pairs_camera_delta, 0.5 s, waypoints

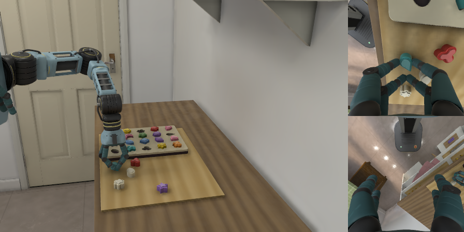R -470 0 797, -2 93 36, 48 -30 82, 112, tips 19 -66 131, 19 66 131, -19 66 131, -19 -66 131. L -209 174 1145, 3 97 23, 95 -9 29, 21, tips 19 18 131, 19 -19 131, -19 -5 129, -19 7 129. Base. Camera 1513, 2 -93 -36

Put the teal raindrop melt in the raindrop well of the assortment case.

R: position x=+0 y=+0 z=+0 rotation rx=+0.0 ry=+0.0 rz=-0.1 | L: position x=+32 y=-48 z=+26 rotation rx=+0.0 ry=-7.8 rz=-3.0 grip=-15 thumb thumb_x=+0 thumb_y=-7 thumb_z=-2 index index_x=+0 index_y=+13 index_z=-5 middle middle_x=+0 middle_y=+6 middle_z=-3 ring ring_x=+0 ring_y=-6 ring_z=-2 | base forward=+1 left=+0 turn_left=+0.0
